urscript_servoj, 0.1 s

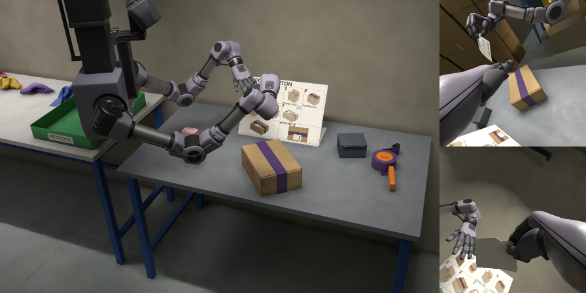R joints 55 -5 80 81 -78 -45, 645 28 1214, 15 83 -53, 9 52 85, 0, tips 15 42 123, 21 53 125, 5 52 125, -12 43 56, -28 40 51. L joints 42 25 103 74 -110 -33, 549 254 1069, 6 -17 -98, -34 92 -18, 30, tips 56 -104 75, 30 -143 97, 5 -153 102, -20 -145 97, -44 -122 85. Torso joints 424. Base. Camera 466 -1716 2043, -2 84 -54, 100 -2 -7
servoj([0.9592, -0.0848, 1.4043, 1.4208, -1.3680, -0.7829]) # right
rq_move(255) # right
set_thumb([0.015, 0.042, 0.123]) # right
set_index([0.021, 0.053, 0.125]) # right
set_middle([0.005, 0.052, 0.125]) # right
set_ring([-0.012, 0.043, 0.056]) # right
set_little([-0.028, 0.040, 0.051]) # right
servoj([0.7350, 0.4283, 1.7984, 1.2984, -1.9161, -0.5781]) # left
rq_move(176) # left
set_thumb([0.056, -0.104, 0.075]) # left
set_index([0.030, -0.143, 0.097]) # left
set_middle([0.005, -0.153, 0.102]) # left
set_ring([-0.020, -0.145, 0.097]) # left
set_little([-0.044, -0.122, 0.085]) # left
set_torso([0.424])
set_base([0.000, 0.000, 0.0000])

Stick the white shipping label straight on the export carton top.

servoj([0.9608, -0.0855, 1.4015, 1.4205, -1.3690, -0.7842]) # right
set_thumb([0.015, 0.050, 0.121]) # right
set_index([0.021, 0.049, 0.123]) # right
set_middle([0.005, 0.048, 0.123]) # right
set_ring([-0.012, 0.042, 0.056]) # right
servoj([0.7333, 0.4310, 1.8003, 1.3007, -1.9112, -0.5786]) # left
rq_move(177) # left
set_index([0.030, -0.143, 0.096]) # left
set_base([-0.016, 0.006, -0.0746])
